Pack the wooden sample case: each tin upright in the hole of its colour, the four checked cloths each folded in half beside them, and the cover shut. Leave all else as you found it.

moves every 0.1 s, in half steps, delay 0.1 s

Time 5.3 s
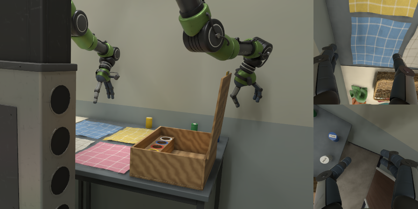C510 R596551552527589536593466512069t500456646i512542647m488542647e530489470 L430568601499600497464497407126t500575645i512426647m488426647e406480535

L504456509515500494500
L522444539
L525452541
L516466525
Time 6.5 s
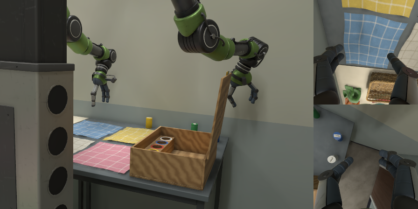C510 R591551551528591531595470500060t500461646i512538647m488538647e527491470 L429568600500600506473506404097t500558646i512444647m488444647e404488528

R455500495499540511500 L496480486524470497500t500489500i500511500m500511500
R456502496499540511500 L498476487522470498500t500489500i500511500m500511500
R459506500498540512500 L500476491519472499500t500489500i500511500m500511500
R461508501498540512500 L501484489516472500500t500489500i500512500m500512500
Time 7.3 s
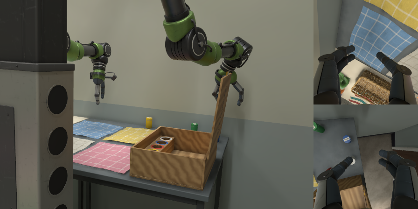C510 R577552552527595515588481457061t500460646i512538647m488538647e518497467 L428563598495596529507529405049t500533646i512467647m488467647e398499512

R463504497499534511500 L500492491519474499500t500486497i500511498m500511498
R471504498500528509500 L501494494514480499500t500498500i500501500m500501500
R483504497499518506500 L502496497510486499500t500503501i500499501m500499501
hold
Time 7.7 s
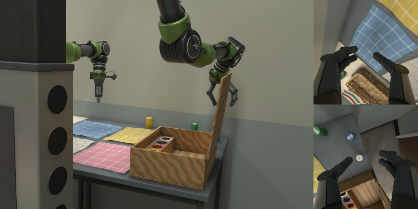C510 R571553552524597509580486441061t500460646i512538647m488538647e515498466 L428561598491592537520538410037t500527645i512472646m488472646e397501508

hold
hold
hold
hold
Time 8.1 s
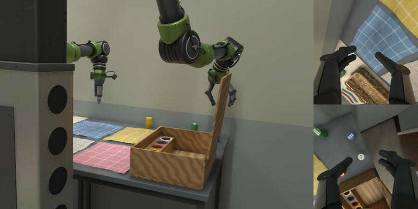C510 R570553552524597508578486440061t500460646i512538647m488538647e515498466 L428561598490592538523539411044t500531646i512470647m488470647e397501507

hold
R501502494 L501500494
R502502492 L502500492
hold
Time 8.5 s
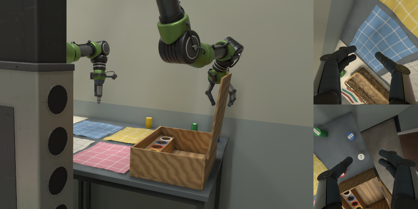C510 R570553552524597508579486440061t500460646i512538647m488538647e515498466 L428561598490592538523539411044t500531646i512470647m488470647e397501507

L501500494
hold
hold
R500502496
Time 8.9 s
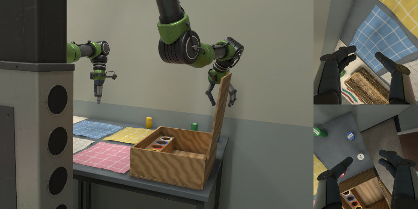C510 R570553551524597508579486440061t500460646i512538647m488538647e515498465 L428561597490592538523539411044t500531646i512470647m488470647e397501506

R494502494502504501500 L501500494498494499500
R488504493501510503500 L500498491495486497500
R477506492500516504500 L501496487492476493500
R470508492501520507500 L502494485490468490500
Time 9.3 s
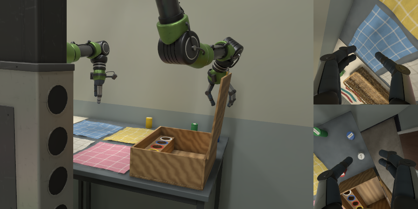C510 R569553551523597508577487437061t500460646i512538647m488538647e513499464 L428561597490593536527538411044t500531646i512470647m488470647e397501507

R465510492501524507500 L500492484488462489500
R463512493500526509500 L500492484486460488500
R461512492500526509500 L501492482486460488500
R461510492500526509500 L503494483486460488500
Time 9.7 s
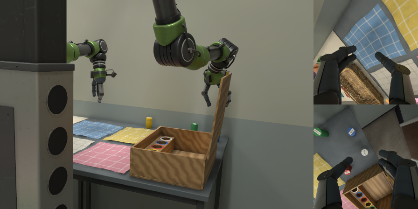C510 R563555550520598504568490427061t500460646i512538647m488538647e510501462 L428560595489596527548529417044t500531646i512470647m488470647e396501508

R462512490500526509500 L503494483486460488500
R462510490501526507500 L501494482486460488500
R462512490502526508500 L501492482488460489500
R462512490502526508500 L499492481488458489500
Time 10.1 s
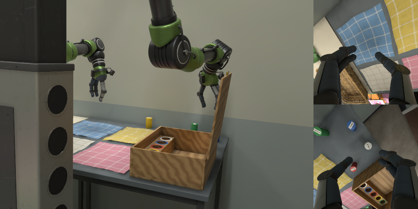C510 R556556550516599501557492418061t500460646i512538647m488538647e506503459 L428559592491598517567519428044t500531646i512470647m488470647e394501508

R464510491500526509500 L499494481488458489500
R462510490500524509500 L501494482486460488500
R464510491500526509500 L501494482486460488500
R464512491500524509500 L501494482486460488500
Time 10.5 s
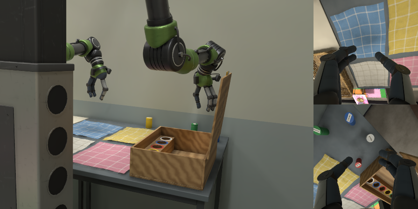C510 R550558549511599500544495410061t500460646i512538647m488538647e502505456 L428558589494600508583509446044t500531646i512470647m488470647e393502507

R468510491501522507500 L500494484490466490500
R474508493502516505500 L501496487493474492500
R486506492501510503500 L500496491496484495500
hold
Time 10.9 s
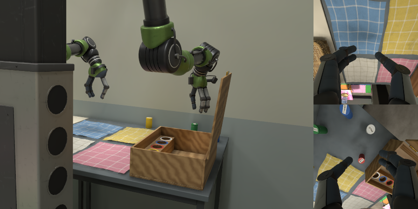C510 R544559548507600499533496406061t500460646i512538647m488538647e500506454 L428557587499600501592501462044t500531646i512470647m488470647e391503505

R499502497
hold
hold
hold
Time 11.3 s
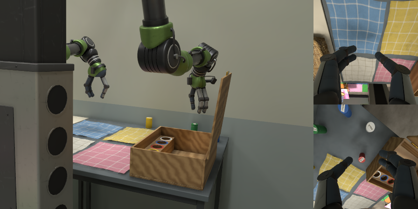C510 R544560548507600498532496405061t500460646i512538647m488538647e500506454 L428557587500600500593500464044t500531646i512470647m488470647e391503505

R507506495502508501500t500502500i500498500m500498500
R514512496501516503500t500508499i500494499m500494499
R525520496501526503500t500503500i500498500m500498500
R533524498503534504500t500509498i500492499m500492499
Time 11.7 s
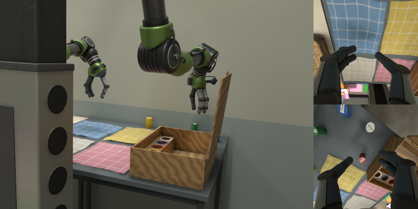C510 R545561548506600498527497404054t500464645i512535646m488535646e500506454 L427557587500600500593500464044t500531646i512470647m488470647e391503505

R539528496503540504500t500498500i500501500m500501500
R539530496503542504500
R537530495503544502500
R536530497503542502500
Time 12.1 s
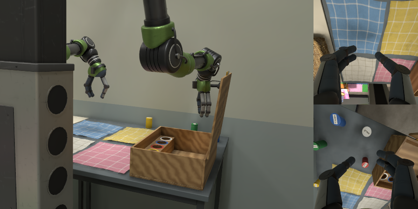C510 R551565548503600498505498400054t500464645i512535646m488535646e501505455 L428557587500600500593500464044t500531646i512470647m488470647e391503505

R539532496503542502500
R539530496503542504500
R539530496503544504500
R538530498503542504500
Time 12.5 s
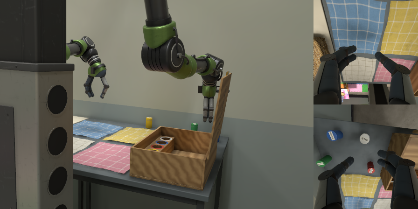C510 R557570548501600499480499402055t500463645i512536646m488536646e503504456 L427557587500600500593500464044t500531646i512470647m488470647e391503505

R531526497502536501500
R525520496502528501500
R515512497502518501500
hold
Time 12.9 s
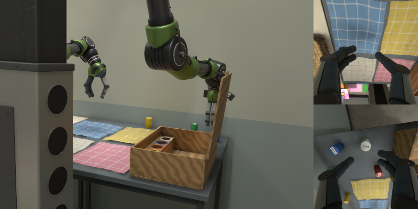C510 R562574548500600500461500408056t500463645i512536646m488536646e505504458 L428557587500600500593500464044t500531646i512470647m488470647e391503505

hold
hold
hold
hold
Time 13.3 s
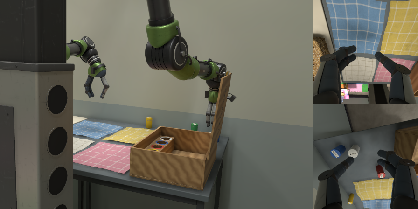C510 R562574548500600500459500409056t500463645i512536646m488536646e505504458 L427557587500600500593500464044t500531646i512470647m488470647e391503505

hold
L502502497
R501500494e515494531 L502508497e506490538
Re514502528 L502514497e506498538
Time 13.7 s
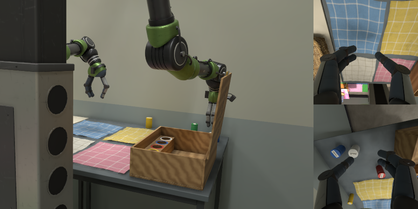C510 R562574548500600500459500409056t500463645i512536646m488536646e505504458 L428557587500600500593500464044t500531646i512470647m488470647e391503505

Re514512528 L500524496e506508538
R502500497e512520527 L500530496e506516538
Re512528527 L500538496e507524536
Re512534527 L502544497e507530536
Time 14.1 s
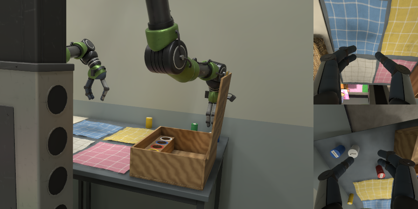C510 R562574548500600500459500409056t500463645i512536646m488536646e505509458 L428561587500600500593500464044t500531646i512470647m488470647e391508505

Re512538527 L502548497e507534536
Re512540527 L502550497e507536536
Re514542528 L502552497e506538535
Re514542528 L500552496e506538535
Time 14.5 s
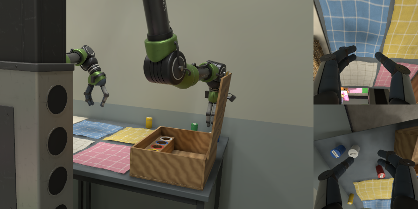C510 R562574548500600501459500409056t500463645i512536646m488536646e504517457 L428569587500600500593500464044t500531646i512470647m488470647e391516505

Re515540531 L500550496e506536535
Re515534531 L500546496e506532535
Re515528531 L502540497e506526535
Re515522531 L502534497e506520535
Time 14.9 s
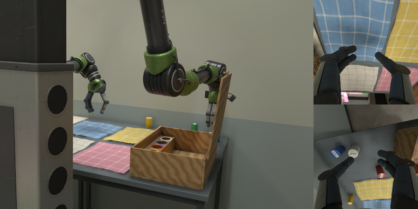C510 R562574548500600501459500409056t500463645i512536646m488536646e505525458 L428577587500600500593500464044t500531646i512470647m488470647e391524505

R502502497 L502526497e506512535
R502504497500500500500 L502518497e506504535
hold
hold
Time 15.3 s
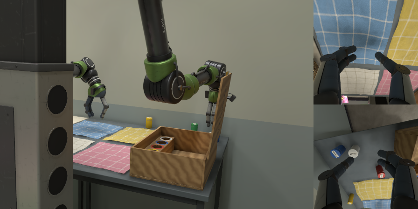C510 R562574548500600500459500409056t500463645i512536646m488536646e505529458 L428581587500600500593500464044t500531646i512470647m488470647e391528505

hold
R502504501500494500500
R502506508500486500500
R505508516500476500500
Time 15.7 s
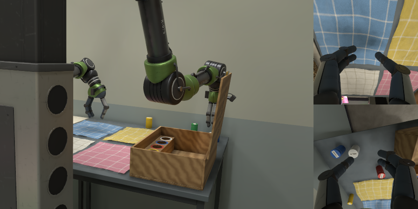C510 R562574549500600500461500408056t500463645i512536646m488536646e505528459 L428582587500600500593500464044t500531646i512470647m488470647e391528505

R508510523500468500500
R510512528500464500500
R509512530500462500500
R507512529500462500500
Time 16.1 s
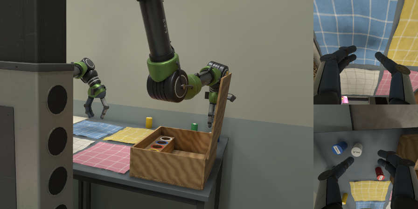C510 R564576553500600500478500403056t500463645i512536646m488536646e509526463 L428582587500600500593500464044t500531646i512470647m488470647e391528505

R508514527502462501500
R507518524502464501500
R507528520500466500500
R506544515
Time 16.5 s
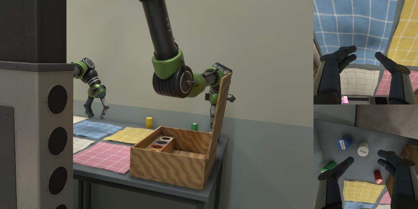C510 R565578558500600500499500400056t500463645i512536646m488536646e513523468 L428582587500600500593500464044t500531646i512470647m488470647e391528505

R502560508500488500500
R501560503
R501550498
R500530496 L500500496
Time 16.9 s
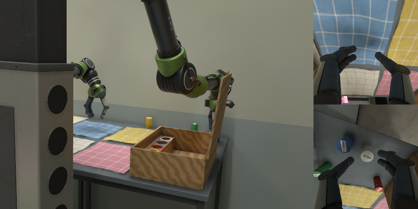C510 R565587560500600499507499400056t500463645i512536646m488536646e515522470 L428582587500600500593500464044t500531646i512470647m488470647e391528505

hold
R500506496
hold
hold
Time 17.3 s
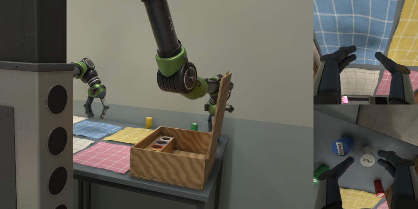C510 R565590560500600499507499400056t500463645i512536646m488536646e515522470 L428582587500600500593500464044t500531646i512470647m488470647e391528505

hold
hold
hold
R501500498
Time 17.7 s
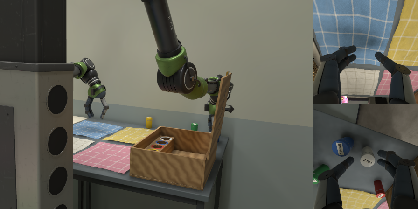C510 R565590560500600500507500400056t500463645i512536646m488536646e515522470 L428582587500600500593500464044t500531646i512470647m488470647e391528505

hold
hold
hold
hold
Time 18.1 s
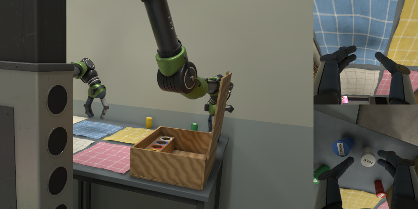C510 R565590561500600500507500400056t500463645i512536646m488536646e515521470 L428582587500600500593500464044t500531646i512470647m488470647e391528505

hold
R499500493
R499500493502500501500
R499500490
